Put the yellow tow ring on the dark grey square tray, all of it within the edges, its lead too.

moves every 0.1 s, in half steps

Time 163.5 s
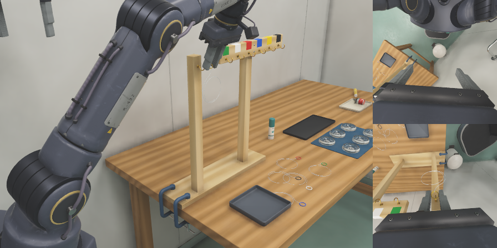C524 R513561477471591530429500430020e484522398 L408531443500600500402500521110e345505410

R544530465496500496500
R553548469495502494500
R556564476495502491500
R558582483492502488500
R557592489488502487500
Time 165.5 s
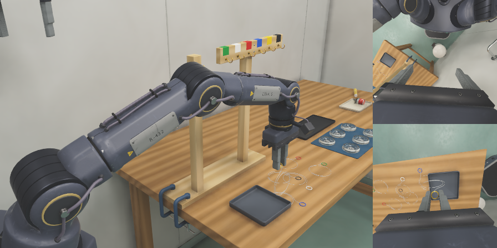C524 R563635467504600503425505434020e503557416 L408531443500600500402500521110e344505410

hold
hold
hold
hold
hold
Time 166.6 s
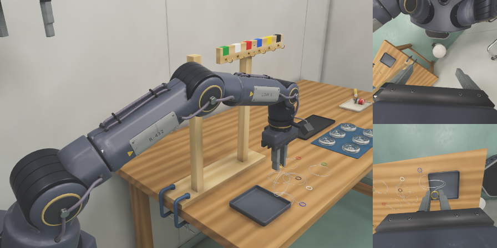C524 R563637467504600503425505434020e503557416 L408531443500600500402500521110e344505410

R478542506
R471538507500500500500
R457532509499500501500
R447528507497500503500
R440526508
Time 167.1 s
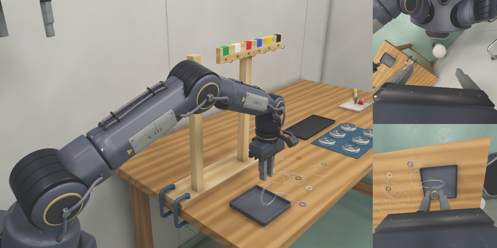C524 R553646470503600501425503434020e501556418 L408531443500600500402500521110e344505410

R437532508498500504500
R439542507
R446550506
R457554503499500501500
R467556503
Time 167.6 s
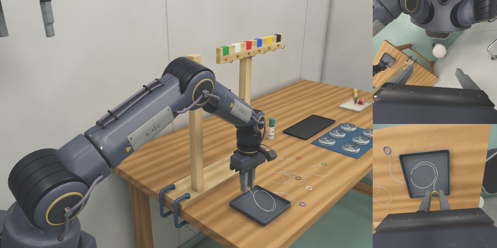C524 R540659472501600500425501434020e499555421 L408531443500600500402500521110e344505410

R480556502
R489548499
R496536498
R499528499
R499516499
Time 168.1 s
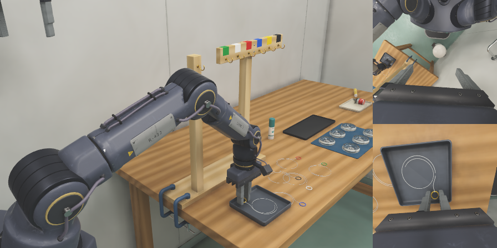C524 R539670472501600500425500434020e500562424 L408531443500600500402500521110e344505410

R497508500
R497502500
R499500499
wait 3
R499496499500500500511
hold
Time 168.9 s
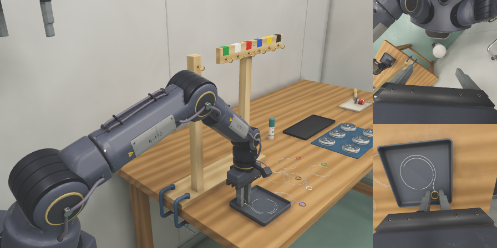C524 R539671472500600500425500434020e500563424 L408531443500600500402500521110e344505410

hold
hold
R497496500
R497486500
R499472499
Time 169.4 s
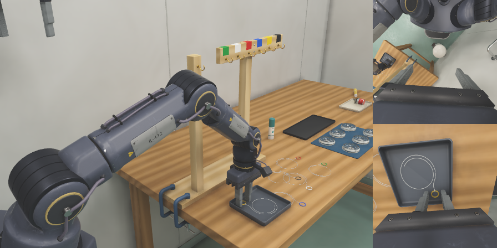C524 R539670472500600500425500434031e500562424 L408531443500600500402500521110e344505410

R500448497
R499428496
R502408493
R505402490
R508408488
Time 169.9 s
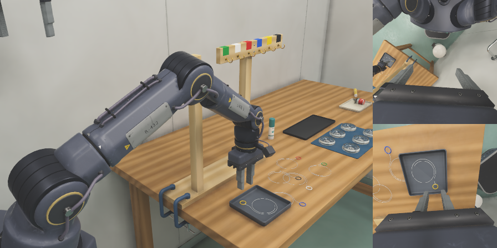C524 R540651471501600500425501434031e497550419 L408531443500600500402500521110e344505410

R508420488
R506442489
R505462493
R502480496
hold
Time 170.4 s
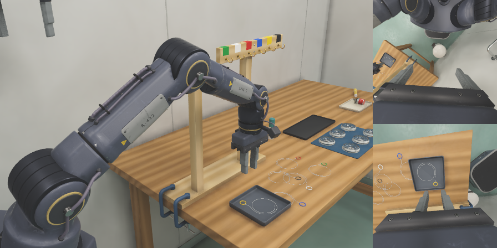C524 R542638469500600500425500434031e496544415 L408531443500600500402500521110e345505410

hold
hold
hold
hold
hold
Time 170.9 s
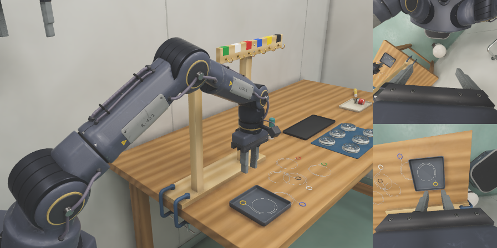C524 R542638469500600500425500434031e496544415 L408531443500600500402500521110e344505410

hold
hold
hold
hold
hold
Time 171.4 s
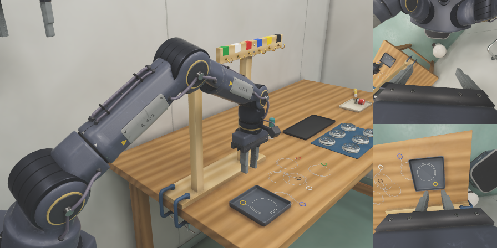C524 R542638469500600500425500434031e496544415 L408531443500600500402500521110e344505410

done
